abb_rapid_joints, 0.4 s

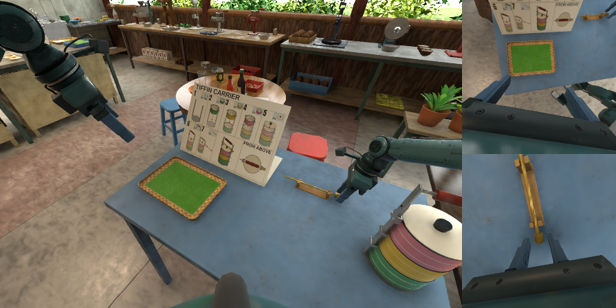R joints 90 45 -130 61 128 -54 -61, 538 -370 855, 2 23 -97, 87 -49 -10, 36. L joints 94 59 -74 98 100 -87 -9, 502 255 1152, 24 -31 -92, -77 -64 1, 109. Torso joints 453. Base. Head 0 40. Camera 115 0 1390, 77 0 -64, 0 -100 0
T_ROB_R: MoveAbsJ [90.4,45.2,-129.8,60.7,128.4,-54.4,-60.7], vmax, fine, tool0;
T_ROB_R: g_MoveTo 35.7;
T_ROB_L: MoveAbsJ [93.9,59.4,-73.8,98.4,99.8,-86.8,-9.5], vmax, fine, tool0;
T_ROB_L: g_MoveTo 109.5;
Set_torso [452.7];
Set_base [0.0,0.0,0.0];
Set_head [0.1,40.0];

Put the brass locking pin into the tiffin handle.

T_ROB_R: MoveAbsJ [88.8,45.0,-128.1,59.9,127.3,-54.5,-61.1], vmax, fine, tool0;
T_ROB_R: g_MoveTo 0.0;
T_ROB_L: MoveAbsJ [93.8,59.4,-73.9,98.5,99.7,-86.8,-9.5], vmax, fine, tool0;
Set_base [0.0,-0.1,0.0];
Set_head [0.2,40.0];
